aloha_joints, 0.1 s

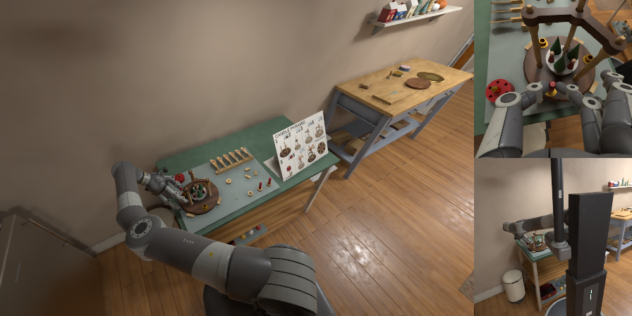R joints -56 102 -85 44 18 112 160, 653 215 94, -6 -68 -73, -100 5 4, 10, tips 0 -19 176, 30 96 176, 0 14 178, -30 94 176. Torso joints 841. Base. Camera 14 129 950, 64 -24 -73, -35 -94 0
[-0.984, 1.785, -1.485, 0.776, 0.306, 1.959, 2.789, 0.06, 0.000, -0.019, 0.176, 0.030, 0.096, 0.176, 0.000, 0.014, 0.178, -0.030, 0.094, 0.176, 0.841, 0.000, 0.000, 0.000]

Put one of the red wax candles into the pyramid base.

[-0.991, 1.779, -1.484, 0.792, 0.305, 1.956, 2.781, 0.09, 0.000, -0.022, 0.176, 0.030, 0.097, 0.176, 0.000, 0.016, 0.178, -0.030, 0.094, 0.176, 0.841, 0.000, 0.000, 0.000]
